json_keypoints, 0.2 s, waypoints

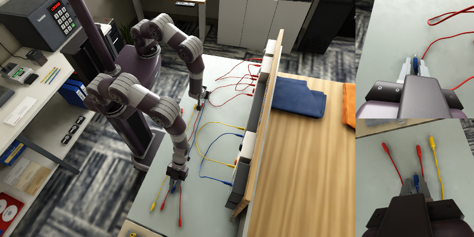R 394 -377 18, 0 -66 -75, -100 0 1, 23. L 367 230 24, 5 64 -77, 100 -7 1, 23. Base. Camera 611 -561 1031, -29 47 -84, 92 36 -12
{"right": {"points": [394.8, -298.3, 108.9, 415.7, -376.9, 18.1, 372.9, -377.1, 18.5]}, "left": {"points": [360.8, 154.1, 115.9, 388.5, 229.0, 23.7, 345.6, 232.0, 23.3]}, "base": [0.0, 0.0, 0.000]}

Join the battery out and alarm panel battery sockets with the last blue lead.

{"right": {"points": [394.8, -298.2, 105.4, 415.7, -376.5, 14.4, 372.7, -376.8, 14.9]}, "left": {"points": [364.0, 154.1, 112.1, 391.5, 229.0, 20.0, 348.5, 232.0, 19.7]}}
